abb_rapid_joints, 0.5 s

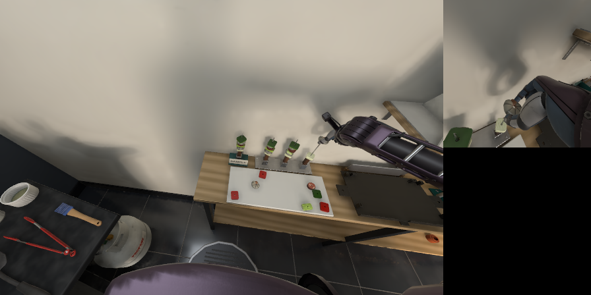R joints 82 67 -93 106 42 -67 108, 551 -327 219, 27 20 -94, 64 -77 2, 18, tips 14 17 104, 12 58 105, 6 38 53, -8 36 47, -18 35 43. Torso joints 776. Base. Head 8 52. Camera 126 7 650, 61 9 -79, 14 -99 0
MoveAbsJ [82.3,67.2,-93.3,106.1,41.9,-67.2,108.4], vmax, fine, tool0;
g_MoveTo 18.1;
Set_thumb [13.7,17.2,104.4];
Set_index [12.1,58.0,105.2];
Set_middle [5.7,37.8,53.0];
Set_ring [-8.4,35.6,47.1];
Set_little [-18.2,35.0,42.9];
Set_torso [775.9];
Set_base [0.0,0.0,0.0];
Set_head [8.0,51.9];

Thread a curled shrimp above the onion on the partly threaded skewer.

MoveAbsJ [78.9,65.6,-93.9,104.1,38.7,-64.8,110.8], vmax, fine, tool0;
g_MoveTo 3.1;
Set_thumb [14.7,27.0,102.4];
Set_index [14.0,48.4,103.2];
Set_middle [5.8,37.8,52.9];
Set_ring [-8.6,35.2,46.8];
Set_little [-17.7,34.2,43.5];
Set_base [-0.2,-0.1,0.0];
